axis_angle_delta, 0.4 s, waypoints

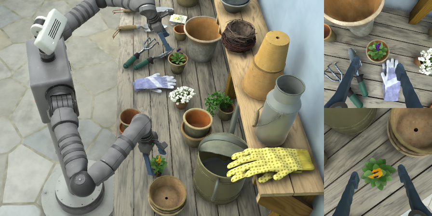R 399 -477 94, 23 -20 -95, -66 -75 0, 108. L 639 170 230, 42 -8 -90, -19 -98 0, 101. Camera 113 -1382 1592, 20 62 -76, 96 -28 3

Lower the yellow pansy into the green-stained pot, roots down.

right position: 0.0 0.0 -0.1; rotation: -0.94 -0.22 0.25 0.1
left position: -0.8 0.1 0.6; rotation: -0.01 1.00 0.02 0.4
